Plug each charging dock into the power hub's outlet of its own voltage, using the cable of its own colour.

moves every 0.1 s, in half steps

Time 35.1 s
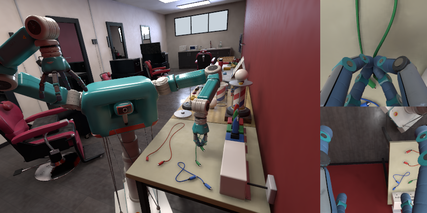C522 R409533392500600500595500530126t500427623i572500623m500572623r428500623e347515405 L542628428499600497585503552004t500509623i507500622m500491624r492500624e576551491

L520496538498474500500t500499500r503500499
L527494549498466499500t500500501i501500500m500500498r499500499
L533494558496458499500
L537494565496452501500r499500499
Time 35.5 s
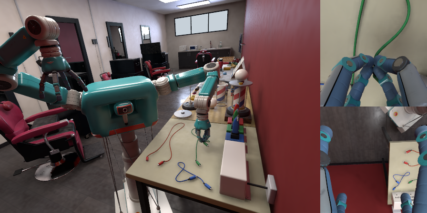C522 R409533392500600500595500530126t500427623i572500623m500572623r428500623e347515405 L548627438500600494570504571005t500509623i508500623m500490624r491500623e577549503

L539492566496450501500
L539492566498450499500t500500499
L539492565498450499500m500502498
L537494565498450499500m500503499
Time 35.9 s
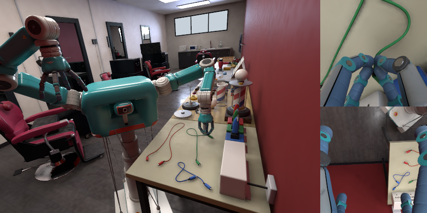C522 R409533393500600500595500530126t500427623i572500623m500572623r428500623e347515405 L557626452503600492538506592006t500509623i508500623m500490623r490500623e574544521

L539494565497450497500m500503499r501500499
L539494565497450497500r502500499
L540494560498450499500m500503499e470488563
L538500552498452499500
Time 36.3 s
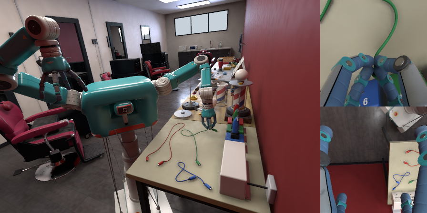C522 R409533393500600500595500530126t500427623i572500623m500572623r428500623e347515405 L566626466508599492501508600005t500509623i508500623m500491623r490500623e568540535

L535516534500460498500
L529528517501468498500m500503499r502500500
L521530503500478498500
L512522497500488500500
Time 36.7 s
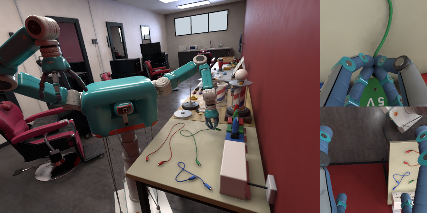C522 R409533392500600500595500530126t500427623i572500623m500572623r428500623e347515405 L572631470511599493476509597005t500509623i509500623m500491623r490500623e567540536

L506510499500494500500r503500499
hold
Lm500504499
L498498500
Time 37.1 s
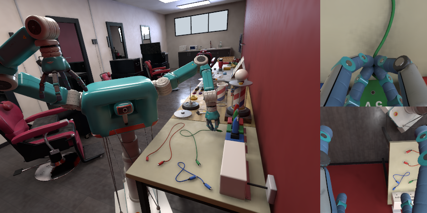C522 R409533393500600500595500530126t500427623i572500623m500572623r428500623e347515405 L573633470511599494474509596005t500509623i509500623m500491623r491500624e568541535

hold
hold
Lm500503498
L499498502
